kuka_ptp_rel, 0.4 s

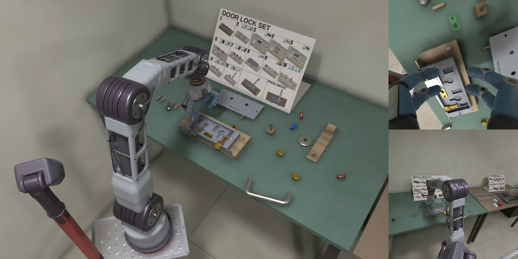R joints 38 7 111 0 62 27, 666 -275 91, -1 0 -100, 42 -91 0, 46, tips 18 -31 131, 18 31 131, -18 31 131, -18 -31 131. Torso joints 186. Base. Camera -295 -185 1143, 64 -3 -77, -17 -98 -10

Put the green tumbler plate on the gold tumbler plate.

PTP_REL {A1 -5.04, A2 4.59, A3 -6.11, A4 0.11, A5 1.69, A6 -43.79}
GRIP(45.7)
